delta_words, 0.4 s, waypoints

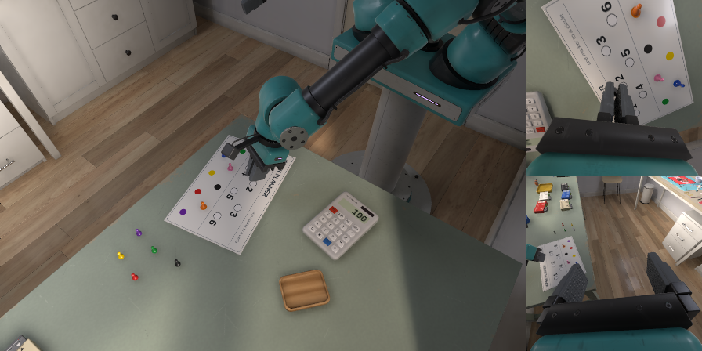R -86 414 884, -77 34 -54, -62 -20 76, 94. L -39 639 508, -32 94 -16, -46 0 89, 6. Camera 710, -3 79 62, 100 4 0

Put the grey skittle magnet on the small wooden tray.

R right 0 L right 53 up 3 near 140 ccw 10 open 1
